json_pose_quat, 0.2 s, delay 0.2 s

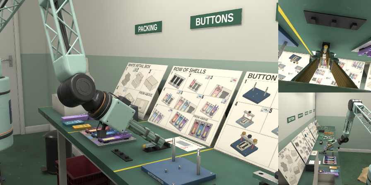R 525 -772 832, 82 0 -57, 0 100 0, 13. Camera -4 -1573 1142, 49 86 -15, 87 -50 0
{"arm": {"position": [0.525, -0.772, 0.832], "rotation": [0.462, 0.002, 0.887, 0.000], "gripper": 0.013}}

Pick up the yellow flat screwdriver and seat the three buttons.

{"arm": {"position": [0.525, -0.772, 0.833], "gripper": 0.000}}
